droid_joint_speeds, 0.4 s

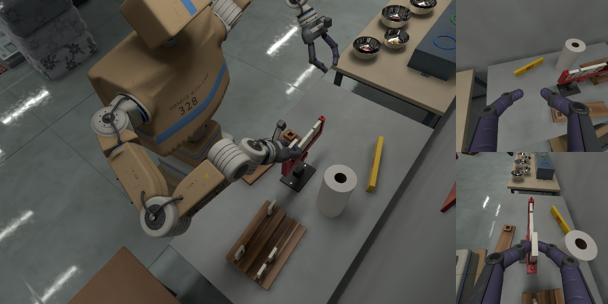R joints 84 29 -58 103 -69 1 171, 442 -17 932, 17 74 -65, 98 -18 5, 2, tips 0 -7 144, 0 12 145. L joints 149 70 -116 139 -64 -3 -128, 421 298 981, 66 -25 -71, -35 -94 0, 28, tips 0 23 146, 0 -22 146. Torso joints 364. Base. Camera 625 -515 1706, -36 42 -83, 84 53 -10

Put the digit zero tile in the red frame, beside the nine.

[-0.20, 0.05, -0.05, 0.01, 0.12, -0.10, -0.17, 1.00, 0.000, 0.000, 0.000, 0.000, 0.000, 0.000, 0.00, 0.00, 0.00, 0.00, 0.00, 0.00, 0.00, 0.78, 0.000, 0.000, 0.000, 0.000, 0.000, 0.000, 0.000, 0.000, 0.000, 0.000]
